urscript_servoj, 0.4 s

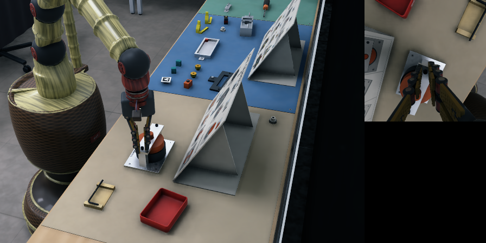R joints 22 24 15 75 0 66 -148, 643 -246 95, 0 0 -100, -81 -59 0, 14. Torso joints 23. Base. Camera 1272 -1043 933, -42 68 -60, 86 51 -2
servoj([0.3834, 0.4162, 0.2551, 1.3168, 0.0006, 1.1535, -2.5821])
rq_move(228)
set_torso([0.023])
set_base([0.000, 0.000, 0.0000])

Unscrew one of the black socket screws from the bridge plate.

servoj([0.3855, 0.4163, 0.2585, 1.3099, 0.0041, 1.1586, -1.5906])
